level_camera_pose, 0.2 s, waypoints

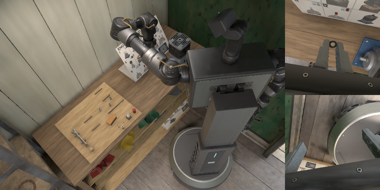R 630 1795 772, 0 100 0, -19 0 -98, 110. L -80 1286 1108, -8 99 -9, 72 12 69, 14. Base. Camera 2332, -8 85 52, 100 9 0
R658949443500600500481500402110 L480821527492599491572512569014 B500500500

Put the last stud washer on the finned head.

L490814536490599490572515568011
